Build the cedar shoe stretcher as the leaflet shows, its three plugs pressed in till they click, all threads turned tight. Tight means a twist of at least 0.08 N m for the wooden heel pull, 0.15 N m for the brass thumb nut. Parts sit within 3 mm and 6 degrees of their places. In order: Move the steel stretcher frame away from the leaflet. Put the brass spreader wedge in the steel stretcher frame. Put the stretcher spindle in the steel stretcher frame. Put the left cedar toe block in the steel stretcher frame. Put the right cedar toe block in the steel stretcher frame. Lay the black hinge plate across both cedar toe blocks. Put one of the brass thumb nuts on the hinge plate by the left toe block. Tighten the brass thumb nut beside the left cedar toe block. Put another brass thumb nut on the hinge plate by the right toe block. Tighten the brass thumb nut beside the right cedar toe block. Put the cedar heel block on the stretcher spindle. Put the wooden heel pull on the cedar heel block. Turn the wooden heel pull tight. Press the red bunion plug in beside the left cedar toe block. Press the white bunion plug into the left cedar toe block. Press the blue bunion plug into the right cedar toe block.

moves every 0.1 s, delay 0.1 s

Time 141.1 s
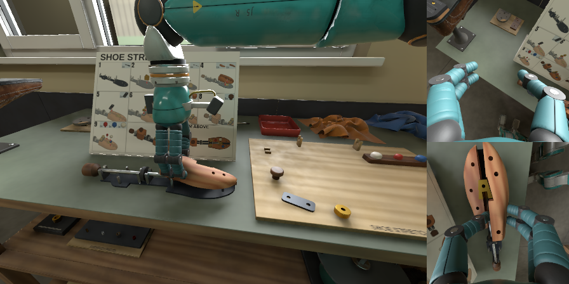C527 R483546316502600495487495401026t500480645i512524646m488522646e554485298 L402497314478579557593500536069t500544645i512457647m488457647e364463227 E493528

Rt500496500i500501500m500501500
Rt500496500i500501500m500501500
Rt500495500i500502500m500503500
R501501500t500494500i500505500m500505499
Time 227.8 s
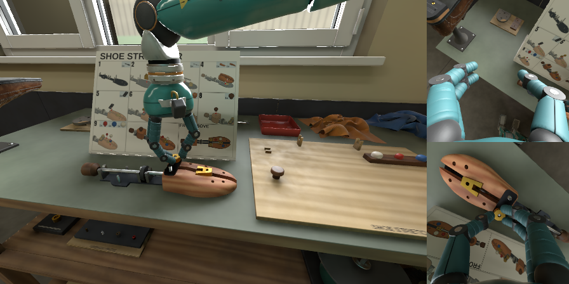C527 R479545331501600500411501454010t500486645i512513646m488514646e546472304 L401497319478579557593500536069t500544645i512457647m488457647e363462232 E493528

hold
hold
hold
hold
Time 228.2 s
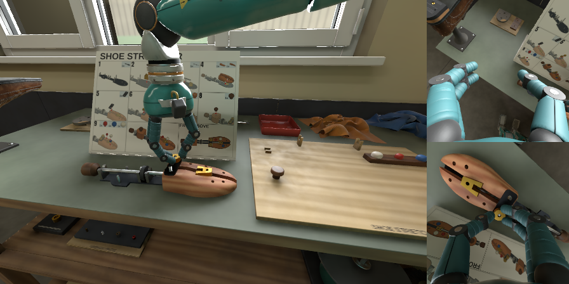C527 R479545331501600500411501454010t500486645i512513646m488514646e546472304 L401497319478579558593500536069t500544645i512457647m488457647e363462232 E493528

Rt500508497i500494498m500494498
Rt500501500i500499500m500499500
Rt500499500i500501500m500501500
Rt500498500i500502500m500502500
Rt500497500i500504500m500504500
R500501500t500495500i500506500m500505500
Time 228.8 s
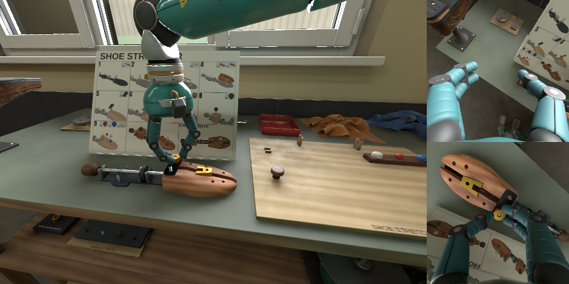C527 R479545331501600500411501454014t500484646i512515647m488516647e546472304 L401497319478579558593500536069t500544645i512457647m488457647e363462232 E493528

Rt500495500i500506500
hold
Ri500501500
hold
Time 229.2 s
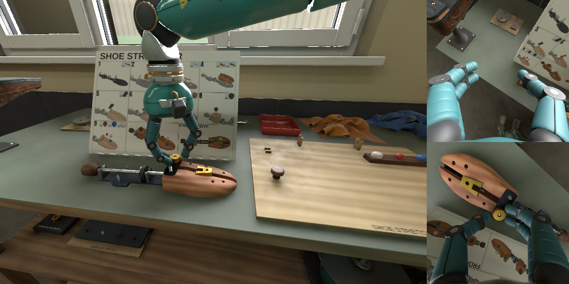C527 R479545331501600500411501454025t500479646i512521647m488520647e546472304 L401497319478579557593500536069t500544645i512457647m488457647e363462232 E493528

R500498500
R500495500
R500493500500492501500
R500495500500472501500
R499498501500455501500
